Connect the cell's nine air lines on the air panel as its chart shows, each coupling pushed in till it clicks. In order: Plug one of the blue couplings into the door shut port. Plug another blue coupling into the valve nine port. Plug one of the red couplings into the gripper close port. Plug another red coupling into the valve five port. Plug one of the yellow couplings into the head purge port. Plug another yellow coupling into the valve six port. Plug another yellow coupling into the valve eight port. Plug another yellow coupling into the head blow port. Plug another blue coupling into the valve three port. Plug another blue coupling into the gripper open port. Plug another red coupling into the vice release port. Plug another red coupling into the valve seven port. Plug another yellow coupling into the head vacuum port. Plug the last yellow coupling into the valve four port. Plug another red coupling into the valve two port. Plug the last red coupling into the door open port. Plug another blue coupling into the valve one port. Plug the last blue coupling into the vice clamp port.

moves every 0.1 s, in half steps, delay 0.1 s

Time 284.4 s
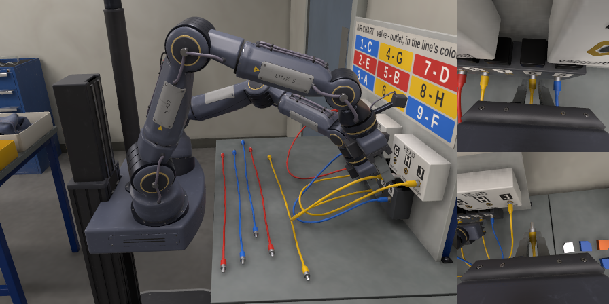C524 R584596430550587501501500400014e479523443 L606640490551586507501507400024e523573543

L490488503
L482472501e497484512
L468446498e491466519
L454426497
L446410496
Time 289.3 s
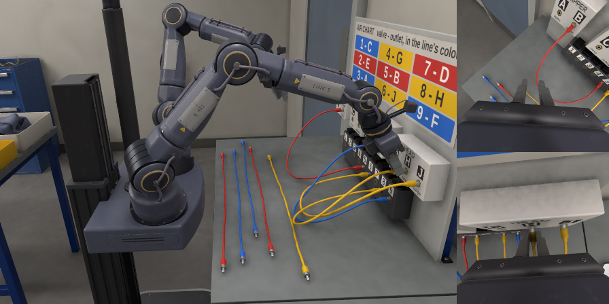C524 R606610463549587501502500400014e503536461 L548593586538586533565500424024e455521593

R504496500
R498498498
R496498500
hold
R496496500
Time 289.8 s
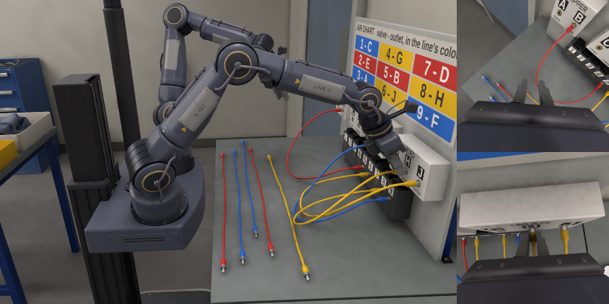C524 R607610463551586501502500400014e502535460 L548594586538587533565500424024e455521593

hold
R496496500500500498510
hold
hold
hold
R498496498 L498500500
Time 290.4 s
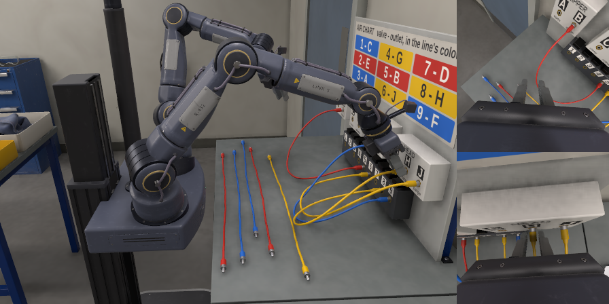C524 R607610463551586501502500400024e502535461 L548594586538586533565500424024e455521593

R492486499 L494504504500496500500
R480472499 L489512513500492500500
R458462501500506500500 L483518519500490500500
R438462500500514502500 L478522526500488500500
R422478503500524502500 L472528532500484500500
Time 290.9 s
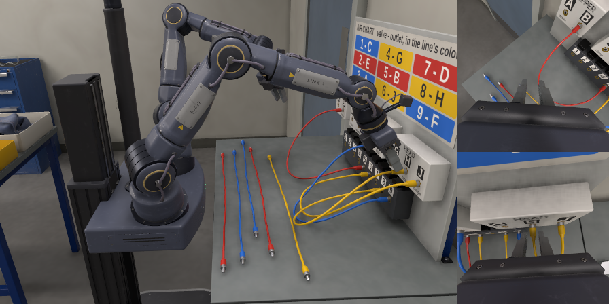C524 R602605463552586500500500400024e497531460 L547596588536587535569500427024e454521593

R412500504500532500500 L470536538500480500500
R404514506500536500500 L469542542500478500500
R402518507500538500500e436476554 L467542544500478500500
R400518507500540502500e438482560 L465542544500478500500
R406518506500538502500 L465540542500478500500
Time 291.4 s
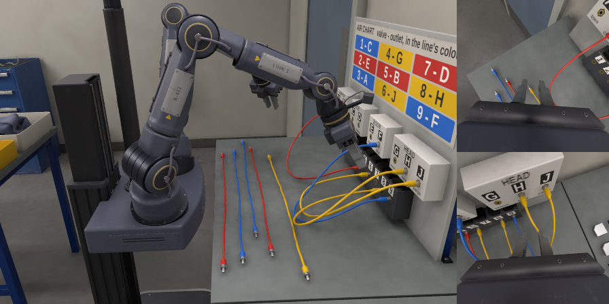C524 R580605464550586486473500404024e479521469 L539606599530587540580500441024e453521593

R440512502500524502500e466492524 L478526528500486500500
R476506500e492496495
R490502497500504500500e501496484 L496502500500498500500
R458508501500516500500e478494505 L485516515500490500500
R420514505500530500500e454494531 L470532536500482500500
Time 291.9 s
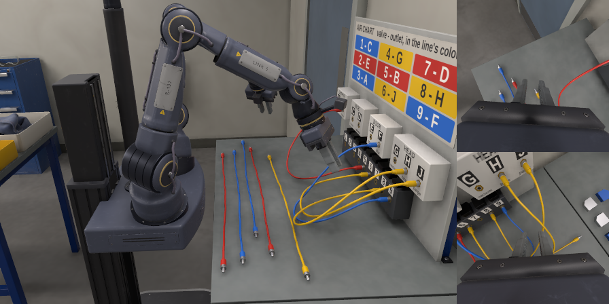C524 R566608465546586478456500410024e471519474 L535612605525587543586500450024e454521594

R402518509498538500500e445498546 L463540547500478498500
R400518507500540500500e443500548 L463544545500478498500
R400520505500540502500 L465544542500478500500
R400520507500538502500 L465544542502476500500
R396520507500540502500 L465542544502476500500
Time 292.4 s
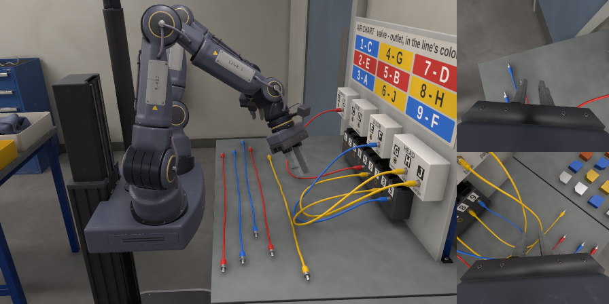C524 R543612466536586465430500429024e457518483 L526623616517587547594500467024e456522595

R400520507500540500500 L465542542500476500500e518514523
R410528506500538500500 L465542542500478500500
R422538505500536502500 L467544540500478500500
R444556502500536502500 L468544538500480500500
R468570500500534502500 L470542536500482500500
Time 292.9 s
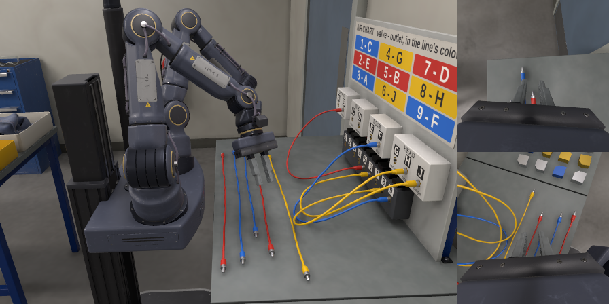C524 R519620468522586454409500458024e444521494 L517635628506587549599500488024e461526601

R484584499502534502500 L476544528500484500500
R490590499502532500500 L483544519502488500500
R494588496502530500500 L489538511502492500500
R494580496502528500500 L490530507500496500500
R496560498502522500500 L492522503
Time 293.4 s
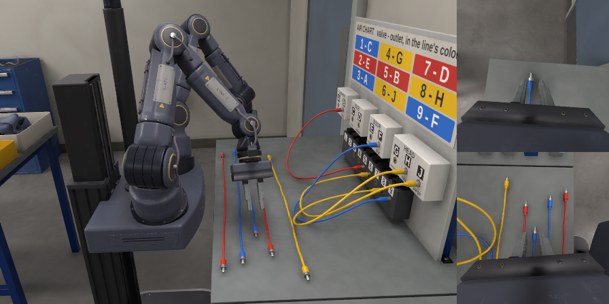C524 R514641468507586450401500487024e459533511 L512647635500586550600500500024e468531606

R498538500502514500500 L496518500
R498518500 L498510498
hold
hold
R498498498
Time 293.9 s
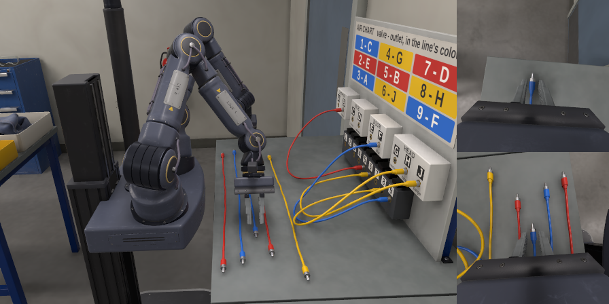C524 R514651468501587450400500498024e468539516 L511651635499587550600500501024e471534608

R498500498 L500500498
R498510498 L500510496
R498522496 L498520494
R500530496500502500500 L498526494
R498528496 L498524496
R498516496 L498516496
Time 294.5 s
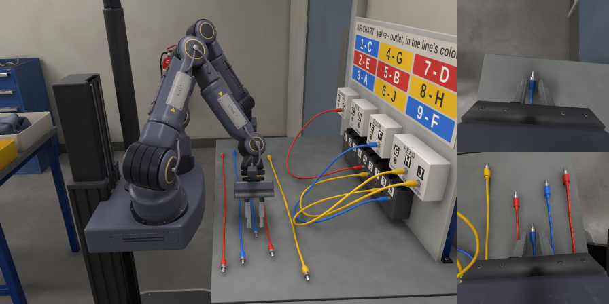C524 R514655468500587450400500499024e471541517 L511655635499587550600500501024e473536610

hold
hold
R498500500500500500476 L498498498500500500476
hold
hold
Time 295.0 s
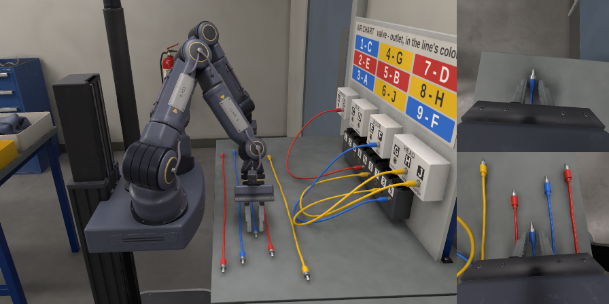C524 R513657468500587450400500499024e472543518 L511657634499587550600500501024e475537610

hold
hold
hold
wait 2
R500488498 L498488498
R500474498 L498474498
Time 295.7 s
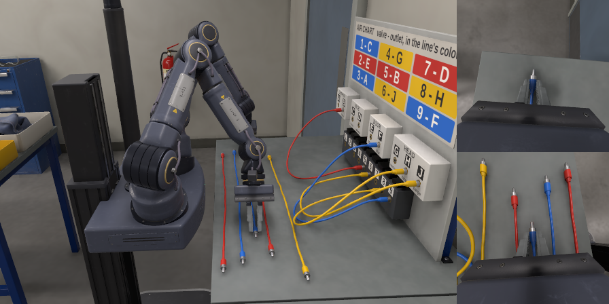C524 R513657468500587450400500499014e472543518 L511657634499587550600500501014e475537610

R500456500 L500454498
R502440502500496498500 L504436498500504500500
R515424507500488498500 L516422497500512500500
R529418512500480500500 L530418498500518500500
R543414519498474500500 L544414501502526500500
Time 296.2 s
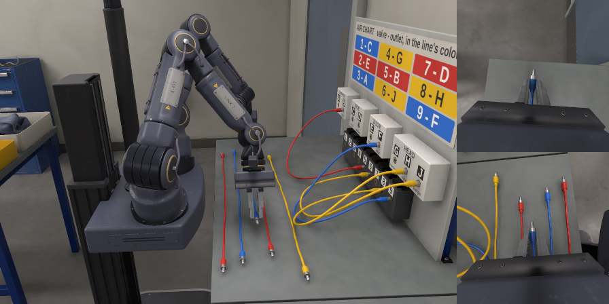C524 R515644469503587450400501495014e463535513 L513644634501587550600500497014e466530605

R554412524498468500500 L552410504502532500500
R556412526500464500500 L554410502500536500500
R558412526500464500500 L556410502500536500500
R558410526500464500500 L558410502500536500500
R558410526500464500500 L558410502500536500500
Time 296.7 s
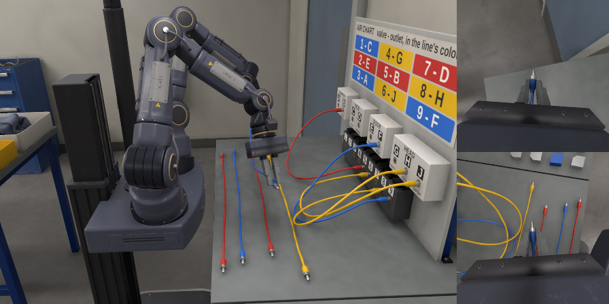C524 R529621476516587453406500467014e455526502 L526621635515587548595500469014e456523598

R554416524500466498500 L552414501500536500500
R546426523500468498500 L546422499500532498500
R535442518500476500500 L534440500500524498500
R523462509500486500500 L522462499502516500500
R510482503500492498500 L510480499
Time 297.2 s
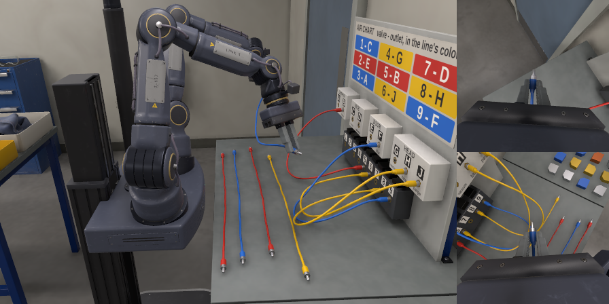C524 R542601483529587460419500441014e454520491 L540601636528587541582500443014e452522595

L502492498
R498498498500500500500
hold
hold
hold
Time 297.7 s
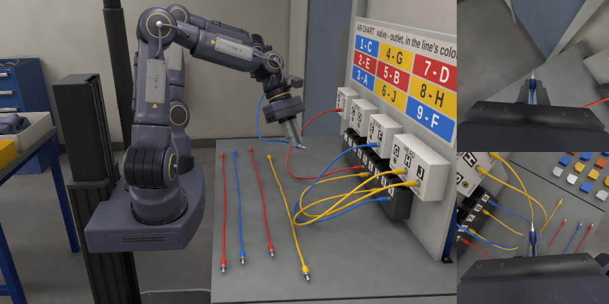C524 R544598483531587461421500438014e454520491 L542599636530586541580500441014e452522595

hold
hold
R498500496
hold
hold
R498500498
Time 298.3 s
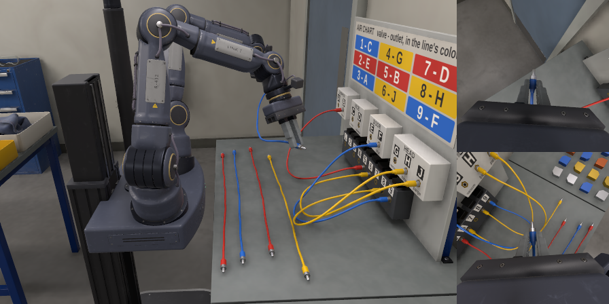C524 R544599483531587461421500439014e454520491 L541599636530586541581500441014e452522595

hold
B500504500
B500515500
B499530500
B498543500
B498553500
B498558500
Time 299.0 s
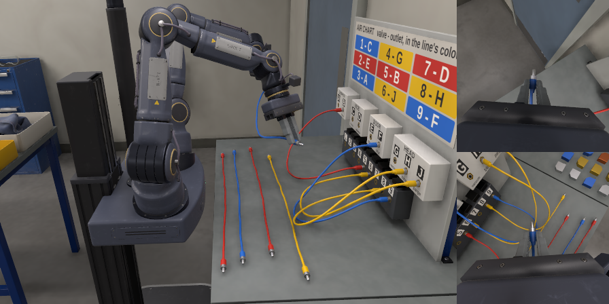C524 R543599494531587461421500439014e453520502 L541598646530586541581501441014e451522606

B498558500
B499549500
B499539500
B499524500
hold
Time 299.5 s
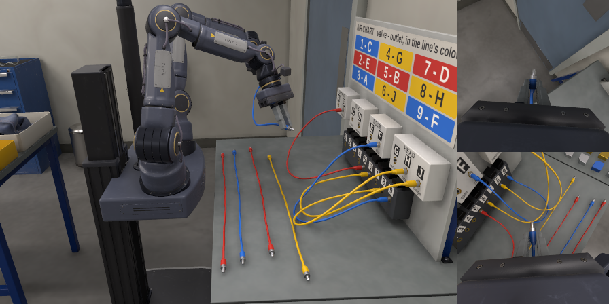C524 R542599522531586460421500438014e452520529 L540599675530587540581500441014e450522633

hold
hold
hold
hold
hold
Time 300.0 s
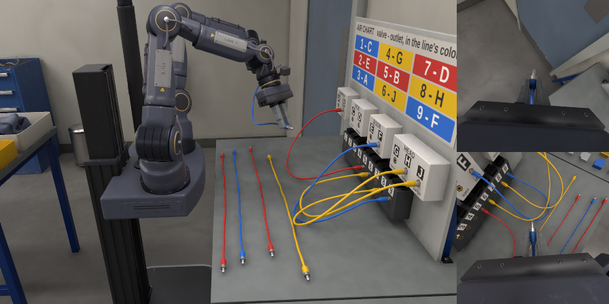C524 R542599523531587461421500439014e452520531 L540599676530586541580500441014e450522636

hold
R506502504500494500500 L507498485500506500500
R517506511500488500500 L520500471500512500500
R534512522500480500500 L539500447500520500500
R548516533500470500500 L555500426500530500500
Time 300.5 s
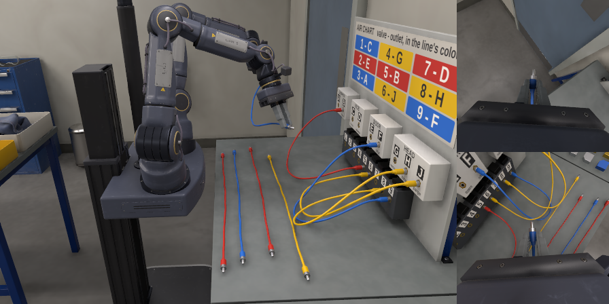C524 R543599525532587462424500435014e453520532 L541599674531587539578500437014e451522636

R557520538502464500500 L566500411500536500500
R557520540502464498500 L568502409500536500500
R559520542502462498500 L568500405500538498500
R559520544500460500500 L568502407500538498500
R557520542500462500500 L568502407500538500500
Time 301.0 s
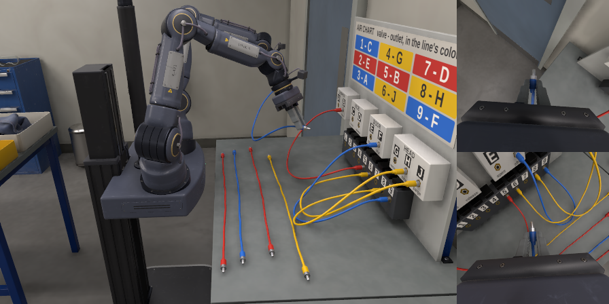C524 R558605536542587473447500415014e464523533 L559600652541587528555501417014e460525639

R557520542502462498500 L568502407500538500500
R559520542502462498500 L568500405500538500500
R557520542502462500500 L566502407500538500500e565532508
R557522542502462500500 L564502409500538498500e567536506
R557526540500464500500 L562504416500534498500
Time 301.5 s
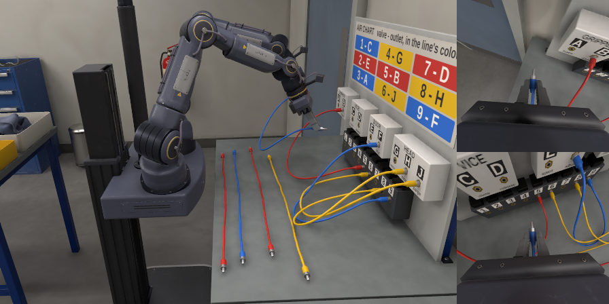C524 R574611548549587489479500402014e478527531 L578601628548587512523501403014e475531641

R556540530500472498500 L553510430500528500500
R553556520502482498500 L541516451500518500500
R551574511502490500500 L528522476500510498500
R548584503 L523524490
R544580499 L524526498
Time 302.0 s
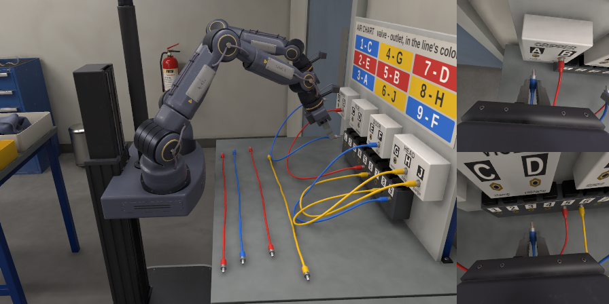C524 R589624555550587501501500400014e494537531 L591605613550587501502501400014e489539639

R538568497 L524522498
R526548496 L522514499
R516526497 L516506499
L506500500
hold
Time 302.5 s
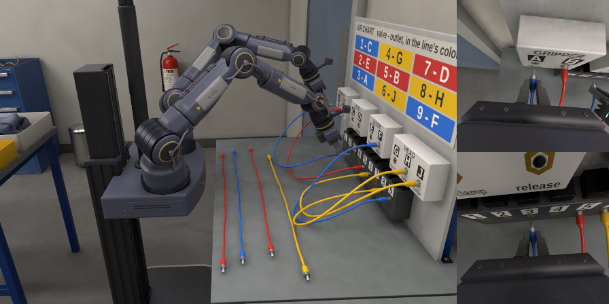C524 R599640555550587501501500400014e505549533 L598610613550587501501501400014e495544638

R498498498
hold
R500500498 L500498498
R506498500500500498500 L506498496
R516498499500498496500 L514496493500502498500
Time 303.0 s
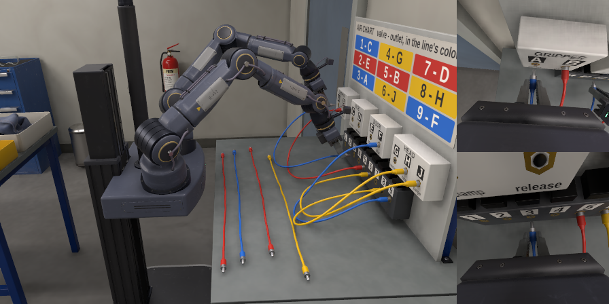C524 R599640556550587501501500400014e505550533 L598610614550586501501501400014e495544638

R520498499 L518496495
R518498499500500498500 L518496497
R516496499 L518496499
R520498499 L520496497
R526496498 L524496496
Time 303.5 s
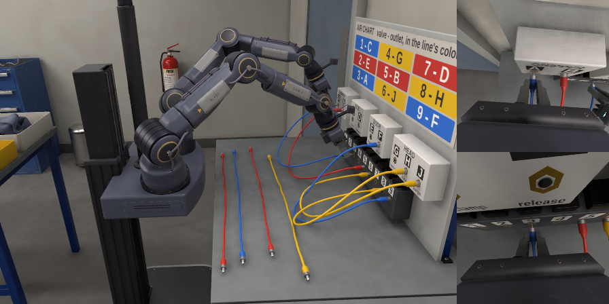C524 R604640556551586501502500400014e507553533 L602610613550587501501500400014e499547637

R524496498 L522494497
R524496498 L522494499
L518494499
R506498498 L504496498
R498498498 L496498498
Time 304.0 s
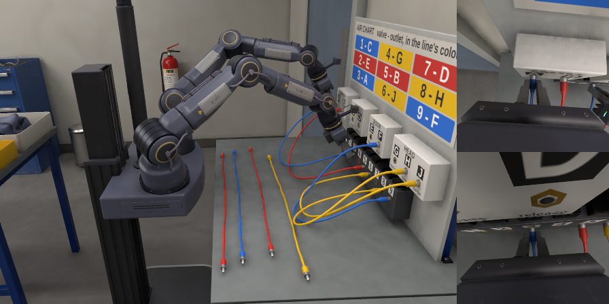C524 R605640556550587501502500400014e510556532 L604610613549587501501501400014e502549636

L494498496
R498498498
hold
hold
R500498498500500498510 L496496496500500500510
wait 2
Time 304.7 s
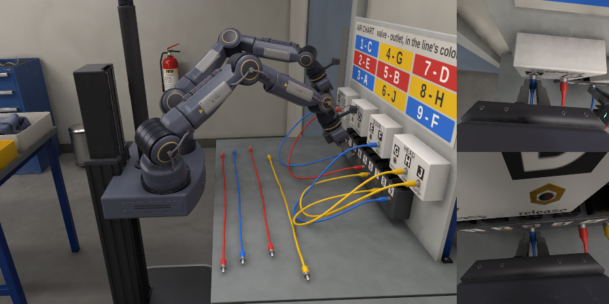C524 R605640556551586501502500400014e509554533 L604610613551586501501501400014e500547636

hold
hold
hold
R492492499 L496492498
R486480499 L490482499
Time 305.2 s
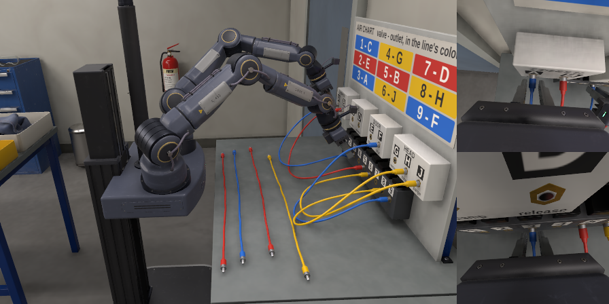C524 R605640556552586501502500400024e508554533 L604610613551586501501501400024e500547636

R474458498 L478474497500498500500
R460434497 L466470498500496500500e476482508
R448416498 L456470499500490500500
R444408498 L448476501500484500500
R442406498 L442486500500480500500
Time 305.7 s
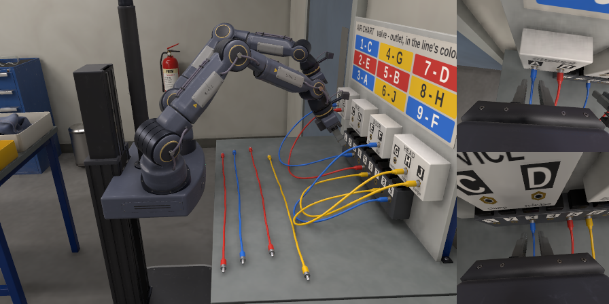C524 R596625556552585501502500400024e500543531 L596604613551586503506500400024e494542637

R442404498 L436498500500476500500
R441410492500502502500 L432506499500472500500
R443422484500506502500 L430512501500470500500
R446450468500512500500 L432514499500470500500
R448482447500522500500 L430514501500470502500
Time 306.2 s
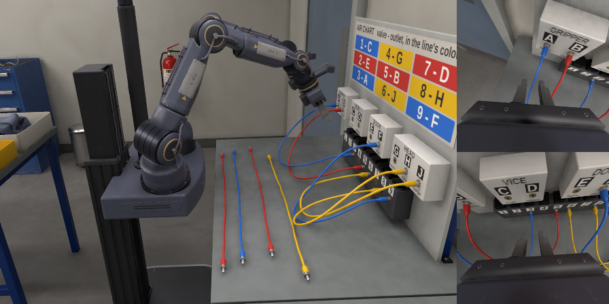C524 R581603553552586500499500400024e484528525 L579605613549586515530500405024e483532635

R451510427500530502500 L430514499500470502500
R452526413500536502500 L430514501500470500500
R452534407500538500500 L430514501500468500500e476486496
R450536407500538500500 L428514501500468502500
R452534409500538500500 L430516501500470502500
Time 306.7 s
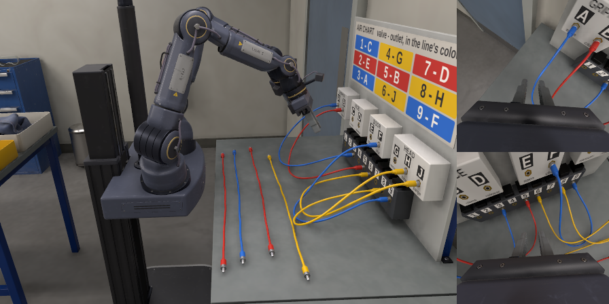C524 R569608532549586485470501405024e473522523 L561609614542586528555500417024e474526632

R452534409500538500500 L430514499500470500500
R450536409500538502500 L428514499500470500500
R448536407500538502500 L428514499500470500500
R450534411498538500500e497506520 L430516501500470502500
R450534411498538500500e503508522 L428514499500468502500
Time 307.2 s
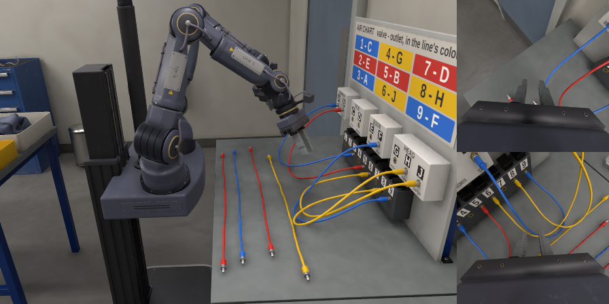C524 R556617508541586470439501420024e469521524 L543613614533586539576500435024e468523630

R448536409500538500500e511508515 L430516499500468500500
R448536409500538500500 L434518498500470500500
R448536409500538502500 L436522500500470500500
R448534411500536502500 L444528500498472500500
R448534409500538500500 L456538499500472500500
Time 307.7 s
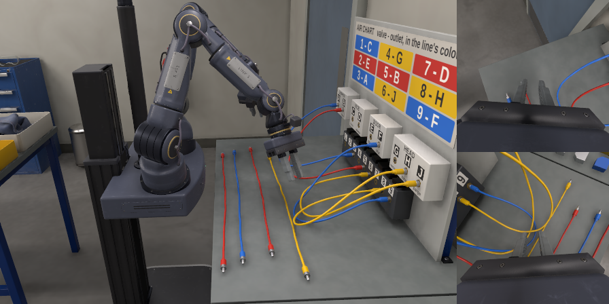C524 R544627485527586458416500446024e472523528 L525618614521586546591500459024e465522628

R448536409500538500500 L470552500500472502500
R450536413500538500500 L482560499500474502500
R448536413500538500500 L490566499498474500500
R448536413500536500500 L492568499500474500500
R448538417500536500500 L494568500500476500500e572536491
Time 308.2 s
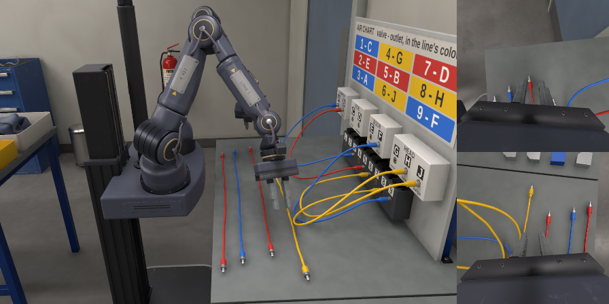C524 R530637461511586451402500478024e483527525 L519634614509586550598500483024e477525626

R457542433500530500500 L496562500500478500500
R469550452500522500500 L496558500500480498500
R480548471500512500500 L496546500500484498500
R489538487500506500500 L496534500498488500500
R496524498 L496520500498492500500
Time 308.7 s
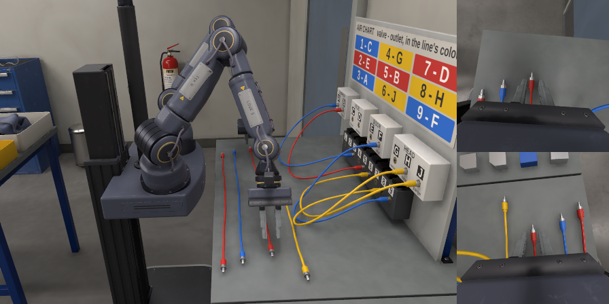C524 R522649447501587450400500499024e498535518 L519649614500586551600500501024e493534623

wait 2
R498498500
hold
L498500500
hold
R500498502
L498500500
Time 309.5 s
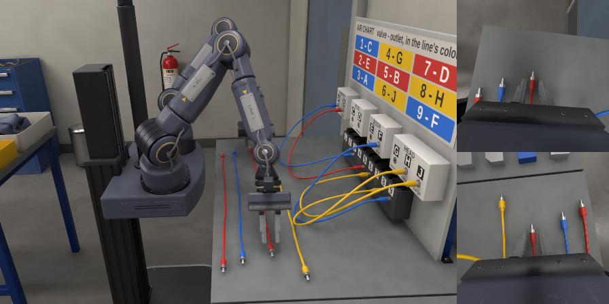C524 R522651447500587450400500499024e500537518 L519651614498587550600500503024e495536622

hold
hold
hold
R498510500 L498510500
R498522500 L498522500
R498526498500498500500 L500528502
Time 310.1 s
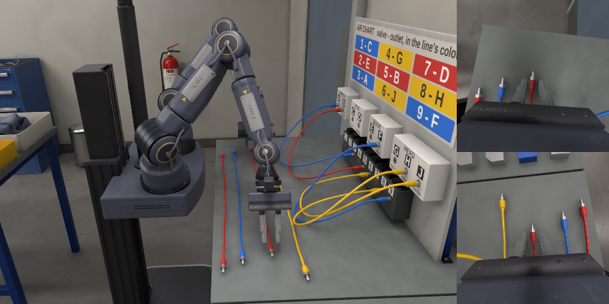C524 R522652448500587450400500499024e501538518 L518652614498587550600500503024e496536622

R500524498 L498526502
R498516500 L498516500
L498506498500502500500
hold
R498498500500500500476 L498500500500500500477
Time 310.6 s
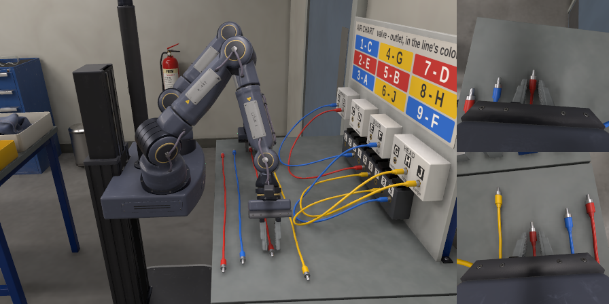C524 R522657447501587450400500498024e505542517 L519657614498586550600500503024e500540621

hold
hold
hold
hold
hold
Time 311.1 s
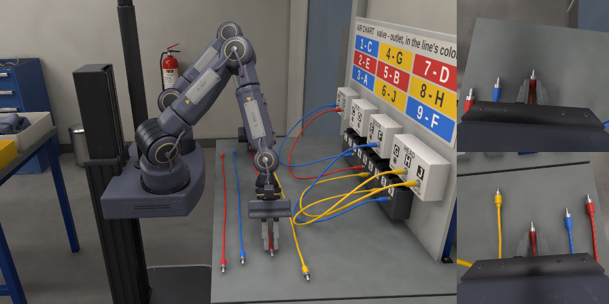C524 R522657447501587450400500498014e505541517 L519657614499586550600500503014e500540621

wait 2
R498488500 L498488500
R498474500 L498474498
R500450502500498500500 L502452498500502500500
R506432504500494500500 L508432495500506500500e453466517
R518420505500488500500 L520420495500514500500
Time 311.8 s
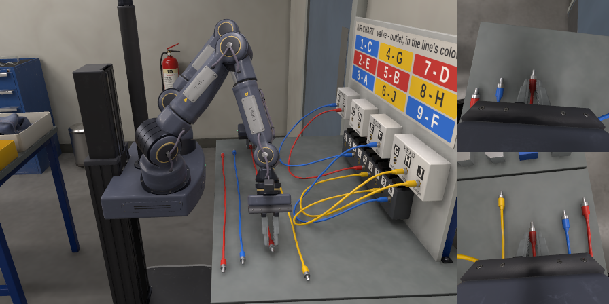C524 R523651448501587450400500498014e500537518 L519652614499587550600500502014e496536622

R532412506500480500500 L534412492500522500500
R547410507500470500500 L547410489500530500500
R555408508500464500500 L557406486502536500500
R559406510498464498500 L563406486502538500500
R557410510498464498500e437466458 L561410484500538500500
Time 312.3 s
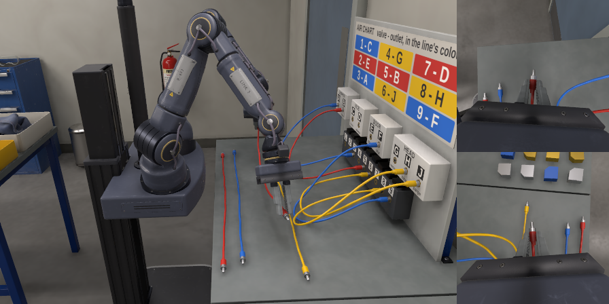C524 R533629450512587452403500476014e482524514 L529629611510587549598500480014e481527625

R559406512500462500500e440470448 L563406486500538498500
R557410510500464500500e450480449 L559408484500538498500
R555420514502464498500e463486452 L559418480500538500500
R553436518502464496500e473492454 L558432472500538500500
R552466529505464492500e483496455 L555456458502536500500
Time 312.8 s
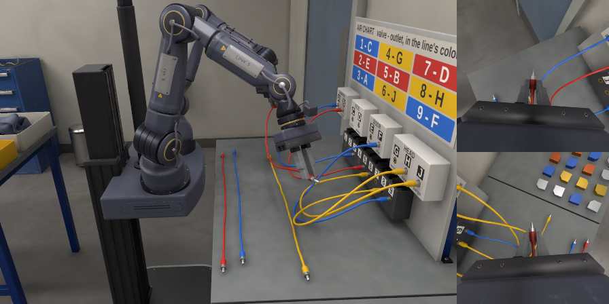C524 R548605453528587459416501445014e467517502 L546605607526587542585500448014e474524627

R546494535509466487500e493500458 L550480444502534500500
R545514539513466485500e501502460 L550494437500534498500
R541522543515466487500 L548500435500534498500
R541524545517466487500 L547502431500534500500
R541522545519466487500 L549502431500534500500
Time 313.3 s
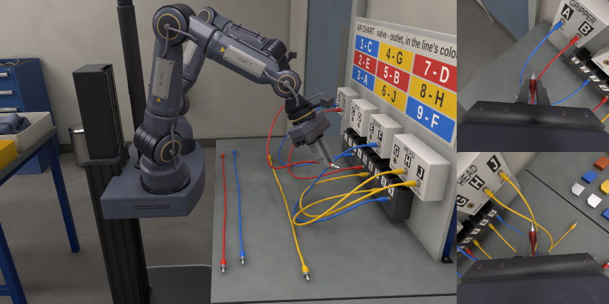C524 R561604462546586478438513422014e466517491 L560600593538586533564501423014e481527623

R539522545519466489500 L549502431498534498500e545526483
R537522546517468491500 L546502433498532498500e545528485
R537522548519468491500 L546502433500532500500
R537522546519468491500 L546502433500534500500
R537522546520466493500 L546502433500534498500
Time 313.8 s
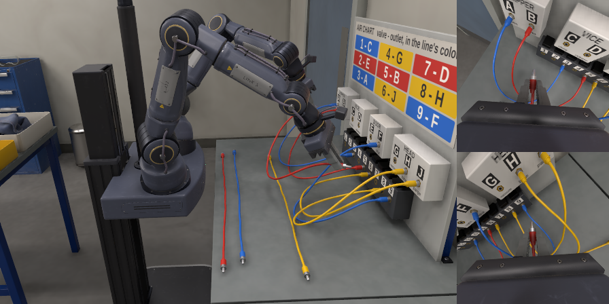C524 R572610474556582508466532412014e472521480 L574601574546587520538501408014e493533618

R535522546522466495500 L546500433498532498500
R535524548522466497500 L546502433498532500500
R535526546520470497500 L542506439500530500500
R537538548514476499500 L537510453500524498500
R541550549510484499500 L532514468500518498500
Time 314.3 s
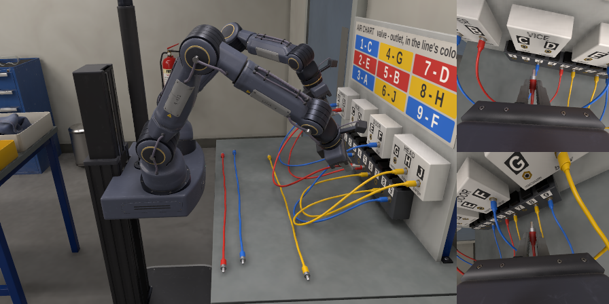C524 R582617486553576539494549413014e484531470 L586602556549587505510500400014e504541610

R546564553506492500500 L527522484
R548572553 L522526495
R543570547 L522526501
R537558540 L524522502
R526538528 L522516503
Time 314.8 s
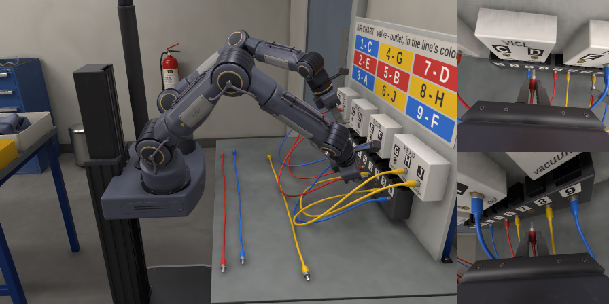C524 R594634499549573547501553415014e501544470 L594608552550587501502500400014e510547606

R517522517 L516508503
L506502502
R500502502 L500498502
hold
hold
